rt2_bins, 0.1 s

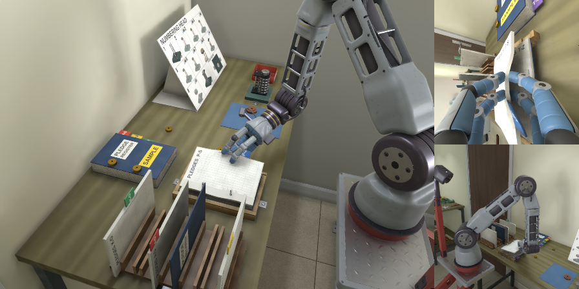R 679 -95 83, 55 69 -47, -3 -55 -84, 0, tips 19 -7 145, 18 8 146, -18 9 145, -18 -7 145. Base. Camera 548 630 747, 18 -74 -65, -96 -27 5

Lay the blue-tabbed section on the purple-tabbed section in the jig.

0 128 128 123 128 128 128 255 128 128 128 128 128 128 128 128 128 128 128 128 128 128 128
